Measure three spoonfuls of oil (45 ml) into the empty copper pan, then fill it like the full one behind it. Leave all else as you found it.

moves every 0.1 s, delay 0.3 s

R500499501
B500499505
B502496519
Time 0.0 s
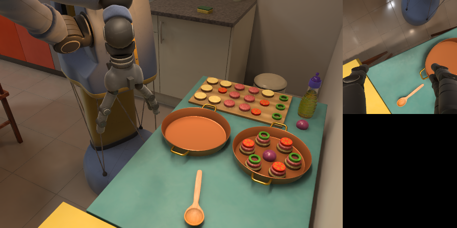C536 R462633431500600500583500556153t500408677i515590678m485590678e356526457

B503492537
B504488551
B505486560
R500498502 B506486562
B506488557
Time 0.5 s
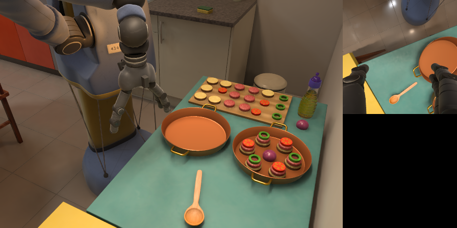C536 R474633433500600501578500563153t500408677i515590678m485590678e364526451

B504490546
B502493530
B501497513
hold
hold
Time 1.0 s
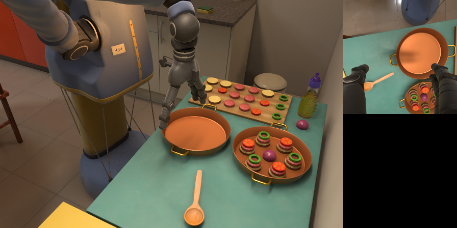C536 R506633442500600500563500578153t500408677i515590678m485590678e398526437

hold
hold
hold
hold
hold
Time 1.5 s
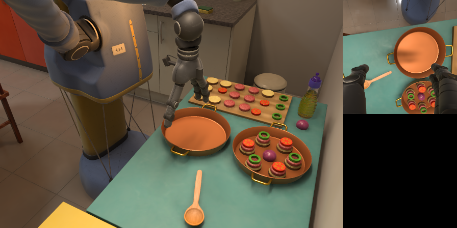C536 R507633442500600500563500578153t500408677i515590678m485590678e398526436

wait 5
Rt500501500i500499500m500499500
R500499500500498500500t500509500i500491500m500491500
R500499498500495500500t500512500i500488500m500488500
R501500494500491500500t500511499i500489499m500489499
R502501491500487500500t500508499i500490499m500490499
R503502487499482500500t500506500i500489500m500489500
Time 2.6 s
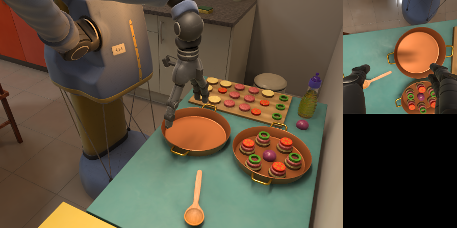C536 R507633442500600501561500579147t500414677i515584679m485584679e398526436

R504502484499478500500t500506500i500488500m500488500e505499501
R504502483500476500500t500506500i500488500m500488500e505498502
R504502482500475500500t500507500i500488500m500488500e505499501
R504503481499474500500t500508500i500488500m500488500e506501500
R504503481499474500500t500509500i500488500m500488500e505508494
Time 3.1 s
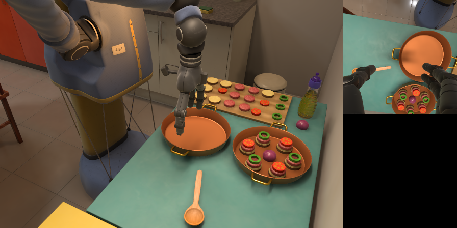C536 R508634434500600501532500595116t500427677i515565678m485565678e400526437

R504503482499474500500t500509500i500488496m500488496e504513489
R504504482500475499500t500509500i500488491m500488491e505509493
R504503482500475500500t500510500i500487484m500487484
R504502482499474500500t500510500i500488487m500488487
R505502482499474499500t500511494i500489492m500489492e506511492
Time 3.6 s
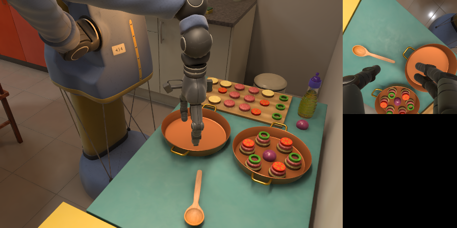C536 R511637423500600500484499599083t500440677i515546676m485546676e402528435

R504503481499475499500t500512488i500497497m500497497e505515489
R503505480499475500500t500512484i500496499m500496499
R504504482499474500500t500512488i500497500m500497500
R504505483499474500500t500509494i500497500m500497500e508511493
R503509482499475500500t500506499i500499500m500499500e507516489
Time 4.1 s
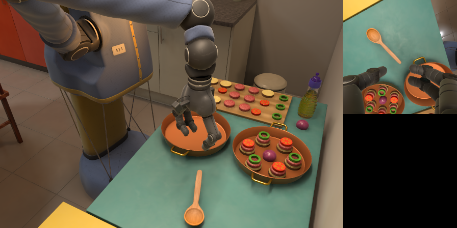C536 R513639412500600500439500579049t500459668i515530660m485530660e406531433

R503517483500475500500t500497503i500497499m500497499
R504522485500475500500t500494502i500499500m500499500e508518488
R502534490499479500500t500503498e505528482
R501544495499484499500i500501500m500501500e502536477
R500543499500490499500t500505498e501537478
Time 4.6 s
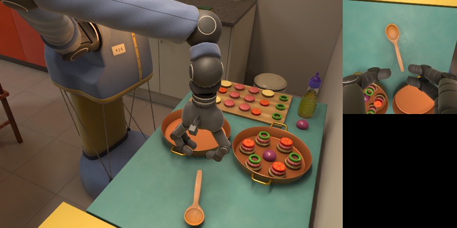C536 R515646402500600500409499541037t500467661i515526660m485526660e410535431

R500536500500494500500e502529484
R500525502
R500514502
R500505502499500499500
hold
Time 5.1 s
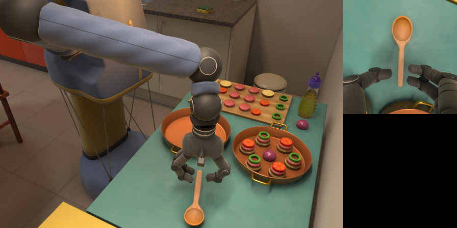C536 R516668399499600500402499519034t500471658i515527660m485527660e412550421

hold
R500499501
hold
hold
hold
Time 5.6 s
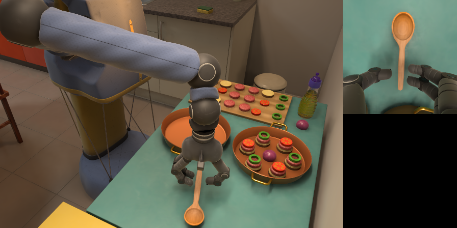C536 R516671399500600500402500519034t500471658i515527660m485527660e412553420

hold
R500497502
R500496503
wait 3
R498502500
R497506499500499500500
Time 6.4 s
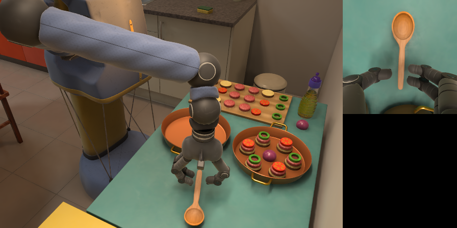C536 R516670400500600500402500519034t500471658i515527660m485527660e412553420

R496511499500498500500e499516492
R497514499e497523489
R498513500e499519491
R499509501
hold
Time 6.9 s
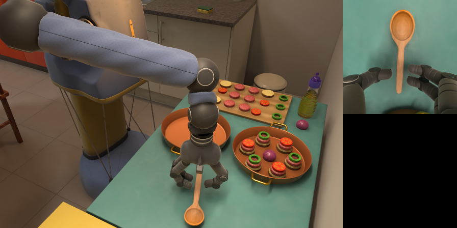C536 R515674399500600500402500518034t500471658i515527660m485527660e411555419

R500500502
hold
hold
hold
R500499501
R500501501
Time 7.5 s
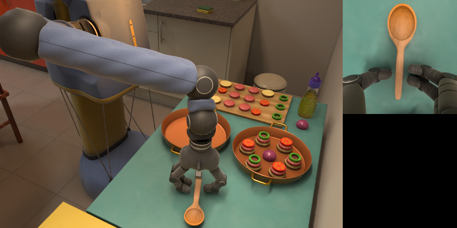C536 R514678399500600500402500518034t500471658i515527660m485527660e411560417

R500502501
R499501501
R499500501
R500501501
R500498501
Ri500500501m500500501
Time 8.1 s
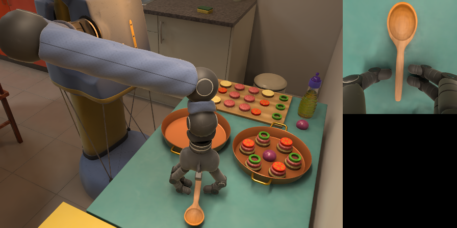C536 R514679399500600500402500518034t500471658i515527660m485527660e411561416

hold
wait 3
R501499502500499500500t500502500i500498500m500498500
Rt500505500i500495500m500495500
Ri500495500m500495500
Rt500504500i500495500m500495500
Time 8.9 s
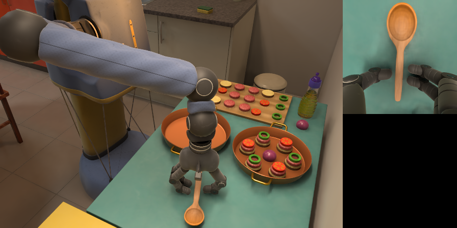C536 R514679399500600500402500518034t500471658i515527660m485527660e411561416

Rt500503500i500495500m500495500
Ri500495500m500495500
Rt500503500i500495500m500495500
Rt500504500i500495500m500495500
Rt500504500i500495500m500495500
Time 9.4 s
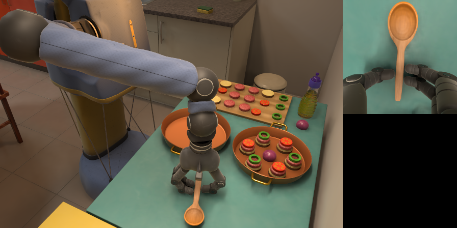C536 R514679399500600500401500517020t500477658i515520660m485520660e411561416

Rt500499500i500499500m500499500
Rt500502499i500498499m500499499
Rt500505497i500497498m500497498
Rt500507496i500495497m500495497
hold
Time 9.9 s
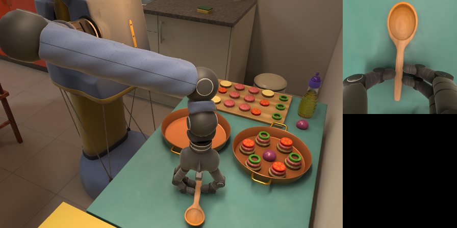C536 R514679399500600500401500517014t500479659i515515660m485515660e411561416

Rt500507497i500494497m500494497
R499499501m500494498
Rt500504499i500496499m500496499
Rt500502500i500498500m500499500
hold
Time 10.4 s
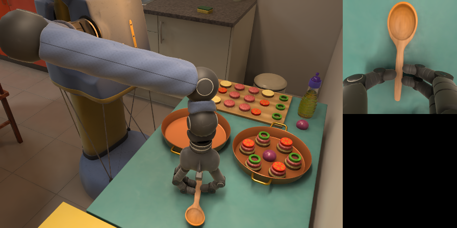C536 R514679399500600500401500517010t500481657i515514659m485514659e411561416

hold
R499495501
R499486501
R500471502t500503499i500497499m500497500
R500459505500499500500
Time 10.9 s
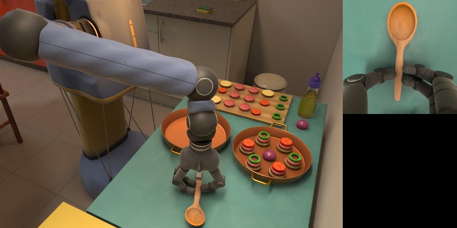C536 R514679399500600500401500517011t500481658i515514660m485514659e411561416

R500456518501496500500t500504498m500497499
R499461533502494501500e497480510
R499476546502492501500e498485508
R499491554503491501500t500505497i500497499m500497498e499493503
R498499557504490501500t500507497i500496499m500496499e501498501
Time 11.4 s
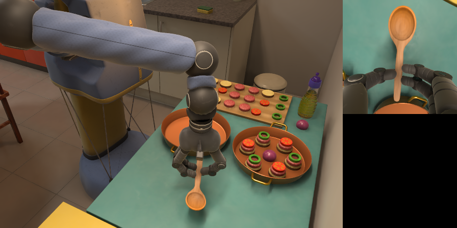C536 R514662404501600501401500513010t500481659i515513659m485513660e408554419

R498499557504490501500e502499501
R498499558504490500500t500508496i500495498m500495498e504499501
R499499558504490500500e507498502
R499499558504490500500t500506496m500495498
R499500558504490501500t500505497i500496499m500497499
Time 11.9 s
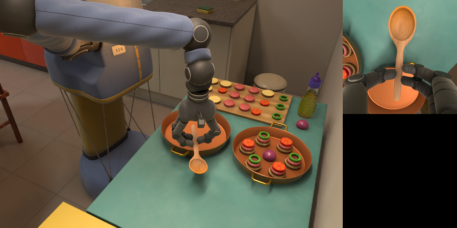C536 R513658433499600505400499495009t500482659i515513660m485513660e407548422

R499499558504490501500
R499500557504491500500e514499503
R499505550504492500500e514501502
R499511541503493500500
R499519525502495500500t500506496i500496498m500496498
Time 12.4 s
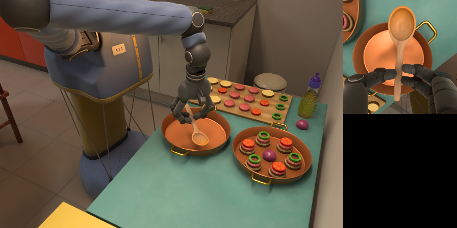C536 R512658464497599510403499477009t500482659i515513660m485513660e412546424

R500524513502497500500
R500523505t500507495i500495497m500495498
R500517502
R500511502t500508495i500494497m500494498
R500508502t500507496i500495498m500495498
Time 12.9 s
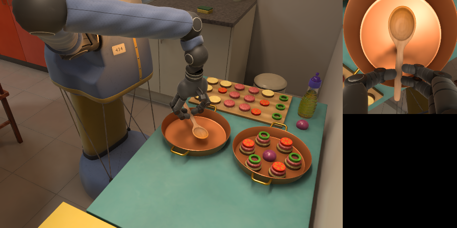C536 R512667479495599513405500467009t500482659i515513660m485513660e420548424

R500504501t500505497i500497499m500497499
hold
hold
R500499501t500506497i500496498m500496499
hold
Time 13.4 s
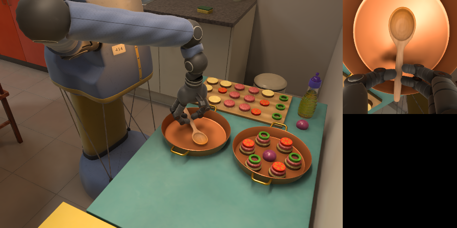C536 R512672479495599514405500468009t500481659i515513661m485513660e422552423

Rt500507496i500495497
hold
Rt500508495i500494497m500495498
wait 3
Rt500507497i500495498m500496499
Rt500502499i500499499m500499499
Rt500499500i500501500m500501500
R500499501t500497500i500503500m500502500
Rt500496500i500504500m500504500
Rt500495500i500506500m500506500
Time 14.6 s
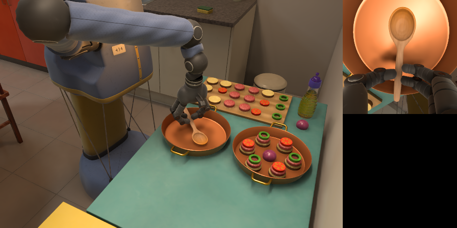C536 R512672479495599514405500468010t500481659i515513660m485513660e422552423

Rt500489500i500513500m500514500
Rt500492499
Rt500495500
Rt500499500
hold
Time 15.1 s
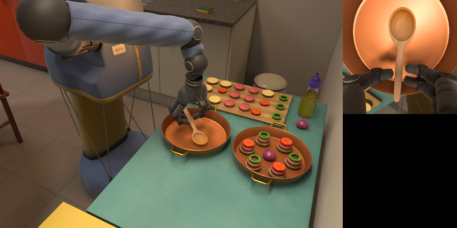C536 R512672479495599514405500468029t500472659i515523661m485523660e422552423

Rt500501500
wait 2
R500498502
R500496501
R500492501
R499482501
R499473502
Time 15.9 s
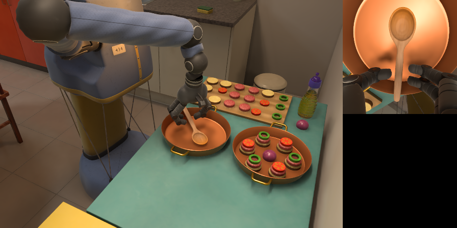C536 R512671479495599514405500468036t500470659i515528661m485529660e422552423

R500469502
R500470501e493486507
R500477501e494488506
R500486502
R500493501
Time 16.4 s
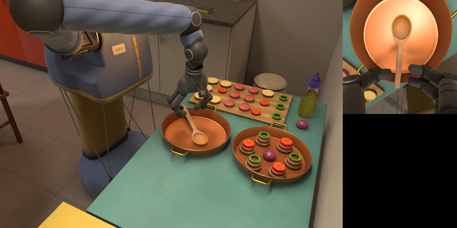C536 R512660479496599514405500468036t500470659i515528661m485529660e419548424

hold
hold
hold
R500499502t500498502i500503502m500502502
Rt500489510i500516512m500515513
Rt500463520i500538519m500538519
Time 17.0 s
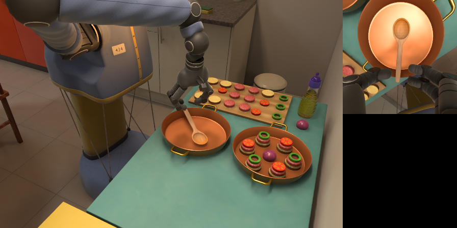C536 R512655479495599514405500468036t500470659i515528661m485529660e417544426

Rt500450516i500547515m500546515
Rt500455505i500539505m500539505
hold
Rt500488498i500512498m500513498
Rt500496499
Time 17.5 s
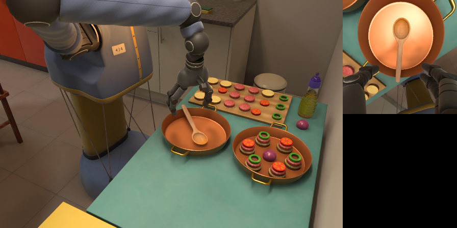C536 R512655479495599514405500468124t500426680i515573680m485572680e417544426

Rt500498499i500504499
R502497502t500508500i500491500m500491500
R507493503498499498500t500512500i500489500m500488500
R516487504496499496500t500511499i500490499m500489499
R527480506495499493500t500509499i500490499m500490499
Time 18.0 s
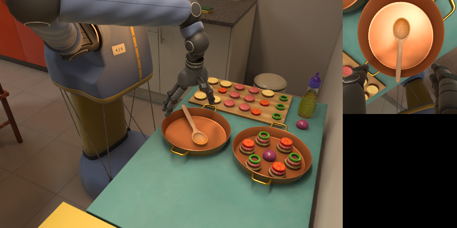C536 R512655479495599514405500468153t500409677i515589678m485590678e417544426

R536473508493498491500t500506500i500489500m500489500
R541469510491497489500t500506500i500488500m500488500e516479519
R545469510490498488500t500506500i500488500m500488500e518479521
R548471511490498488500t500507500i500488500m500488500e521482520
R550475511490498488500t500508500i500488500m500488500e524485521
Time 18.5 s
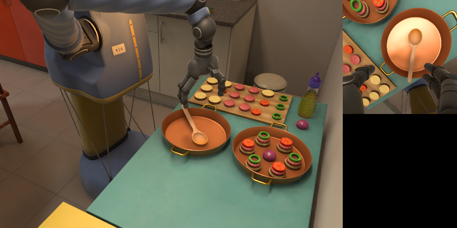C536 R526645481506600505407508464123t500425677i515570678m485570678e422538431

R551479511490498488500t500508500i500490500m500495500e527488521
R552485512489498488500t500509500i500495500m500495500e530491522
R554489512489498487500t500509500i500497500m500496500e533493523
R555493512489498488500t500510500e535496523
R554495512489498488500t500503500i500495500m500496500e536498524
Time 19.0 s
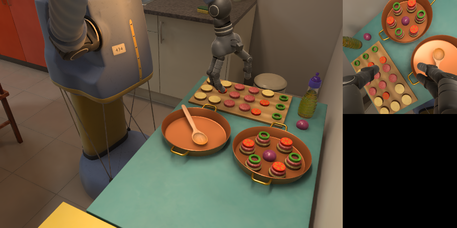C536 R554632486527595488411520458095t500437677i515552678m485555678e435528444

R554496512489498488500i500499500m500499500e537500525
R555496512489498488500t500503500i500498500m500498500e537502526
R555496512489497488500t500511499i500493499m500492499e538504527
R555497512489497488500t500501500i500500499m500499500e537506528
R554497512489498488500t500499500i500503500m500503500
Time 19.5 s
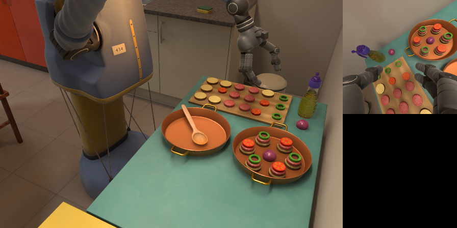C536 R584628491546584471418528450083t500445677i515549678m485550678e455524459

R554497512489498488500
R550498511490498489500
R541503508492498490500
R527507503494499493500
R512511499497500496500
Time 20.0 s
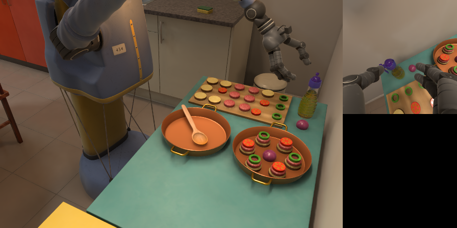C536 R615626497563566459426533441079t500448677i515550678m485550678e475527476

R503510498
R499504499499499499500
hold
hold
R500499501
